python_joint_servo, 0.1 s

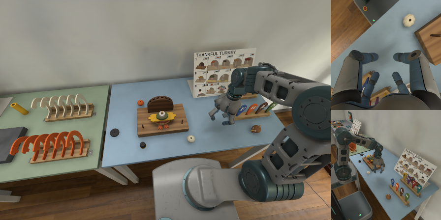R joints 97 -93 7 119 0 54 -12, 360 -185 147, 0 0 -100, 99 14 0, 61, tips 0 -40 158, 40 0 157, 0 40 158, -40 0 158. Torso joints 579. Base. Head -7 54. Camera 12 154 741, 58 -8 -81, -13 -99 0
arm.servo_j([1.686, -1.619, 0.119, 2.076, -0.004, 0.947, -0.206])
arm.gripper.move(0.061)
arm.move_thumb(0.000, -0.040, 0.158)
arm.move_index(0.040, 0.000, 0.157)
arm.move_middle(0.000, 0.040, 0.158)
arm.move_ring(-0.040, 0.000, 0.158)
torso.move(0.579)
base.move(0.000, 0.000, 0.000)
head.move(-0.130, 0.945)

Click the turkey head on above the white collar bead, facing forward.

arm.servo_j([1.738, -1.503, 0.155, 2.069, -0.004, 0.918, -0.260])
